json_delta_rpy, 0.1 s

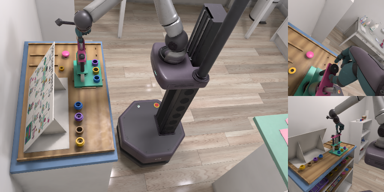R 523 -117 224, 0 -1 -100, -3 -100 1, 23, tips 14 20 124, 15 73 125, 6 44 71, -10 40 62, -22 39 56. Base. Camera 546 880 1116, -25 -55 -79, -97 19 17

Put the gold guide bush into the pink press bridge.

{}
